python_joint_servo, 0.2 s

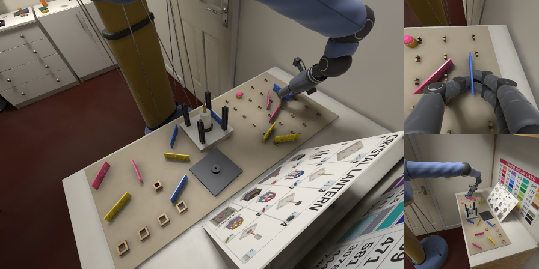R joints 82 9 -118 53 -65 43 76, 824 8 919, -44 32 -84, 50 86 7, 0, tips 0 -10 176, 15 8 178, -15 11 177. Torso joints 928. Base. Camera 952 -676 1472, -41 45 -79, 80 60 -7
arm.servo_j([1.424, 0.153, -2.065, 0.917, -1.131, 0.745, 1.326])
arm.gripper.move(0.000)
arm.move_thumb(0.000, -0.010, 0.176)
arm.move_index(0.015, 0.008, 0.178)
arm.move_middle(-0.015, 0.011, 0.177)
torso.move(0.928)
base.move(0.000, 0.000, 0.000)

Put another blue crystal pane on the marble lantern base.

arm.servo_j([1.430, 0.157, -2.061, 0.926, -1.134, 0.742, 1.330])
arm.move_thumb(0.000, 0.012, 0.164)
arm.move_index(0.015, -0.011, 0.169)
arm.move_middle(-0.015, -0.006, 0.170)
